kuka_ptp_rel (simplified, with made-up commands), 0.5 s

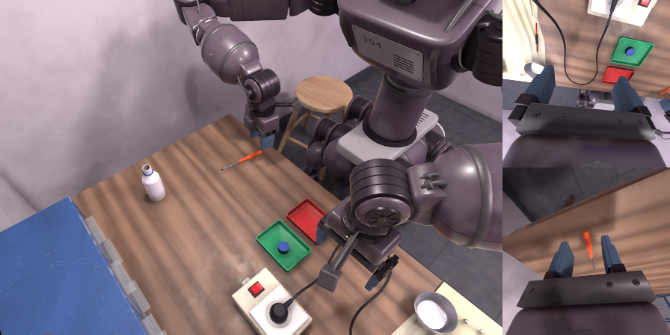R joints 106 67 -86 130 75 -76 100, 557 -133 785, 0 0 -100, 18 98 0, 47. L joints 118 81 -83 104 -84 81 50, 722 276 908, 1 0 -100, 0 -100 0, 94. Torso joints 88. Camera 995 356 1405, -42 -51 -75, -76 64 -2

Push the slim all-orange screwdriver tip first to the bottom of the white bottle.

R: PTP_REL {A1 -3.05, A2 -2.16, A3 -3.26, A4 -3.08, A5 -5.17, A6 3.10, A7 -0.47}
R: GRIP(33.1)
L: PTP_REL {A1 0.17, A2 0.18, A3 0.11, A4 0.18, A5 0.05, A6 0.13, A7 0.06}
